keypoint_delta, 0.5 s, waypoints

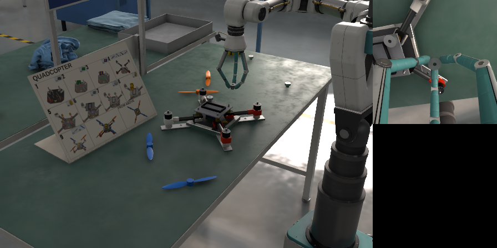R 176 702 1563, 0 100 1, 96 0 29, 18, tips 0 -16 199, 13 8 199, -13 7 199. Base. Camera 817, 0 49 87, 100 0 0

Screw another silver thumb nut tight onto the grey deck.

R480501413519499494480499505t500517494i481488492m519486491 B500500500
